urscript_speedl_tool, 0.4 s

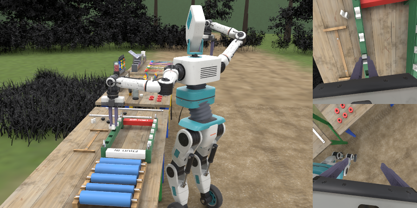R 431 294 2416, 0 100 0, 77 0 64, 128. L -244 603 1548, 0 100 0, 100 0 -8, 17. Base. Camera 721, 0 29 96, 100 -1 0

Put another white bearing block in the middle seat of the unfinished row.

speedl(in_tool([0.000, 0.000, 0.000, 0.00, 0.00, 0.00]), a=5) # right
rq_move(0) # right
speedl(in_tool([0.000, 0.000, 0.009, 0.00, 0.00, 0.00]), a=5) # left
rq_move(255) # left
set_base([0.000, 0.000, 0.000])
